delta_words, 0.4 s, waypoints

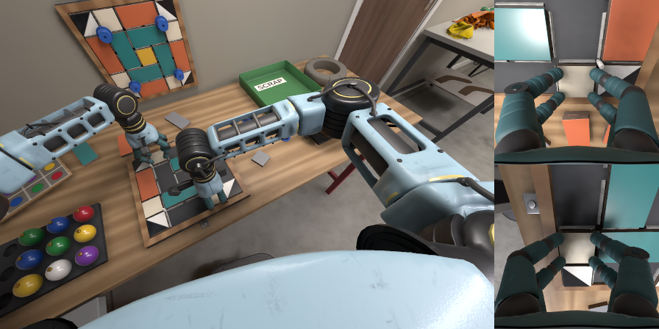R -102 497 208, 0 100 0, -48 0 88, 32, tips 19 -23 131, 19 25 131, -19 25 131, -19 -23 131. L -313 496 358, 0 100 0, -88 0 -48, 32, tips 18 24 131, 19 -24 131, -19 -24 131, -19 24 131. Base. Head -14 57. Camera 532, 0 84 54, 100 0 0

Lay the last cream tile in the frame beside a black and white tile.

R up 9 tipaway 0 open 11t500494500i500505500m500505500r500493500 L up 8 open 11t500506500i500494500m500494500r500506500 B501500500 E501500
